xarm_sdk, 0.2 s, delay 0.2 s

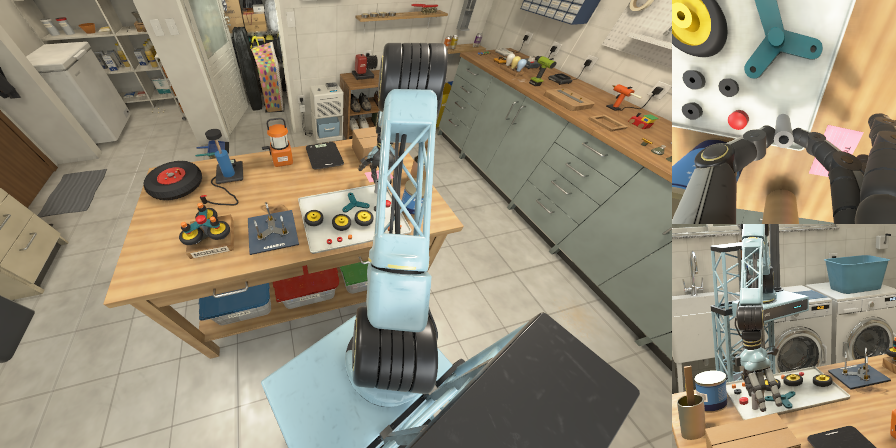R 634 -498 956, 0 0 -100, 99 -17 0, 18, tips 0 -22 175, 30 113 166, 0 19 177, -30 113 166. Camera 4 159 1711, 54 -36 -76, -56 -83 0
arm.set_servo_cartesian([633.6, -497.7, 956.0, 180.0, -0.2, 80.2])
arm.set_gripper_position(101)
arm.move_thumb(0.0, -22.3, 174.9)
arm.move_index(30.3, 112.7, 166.4)
arm.move_middle(0.0, 19.2, 177.2)
arm.move_ring(-30.3, 112.9, 166.3)

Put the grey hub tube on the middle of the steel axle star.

arm.set_servo_cartesian([637.0, -471.9, 1029.6, 179.9, -0.1, 81.2])
arm.set_gripper_position(21)
arm.move_thumb(0.0, -12.5, 172.1)
arm.move_index(30.3, 99.5, 174.6)
arm.move_middle(0.0, 3.6, 171.2)
arm.move_ring(-30.3, 99.7, 174.5)
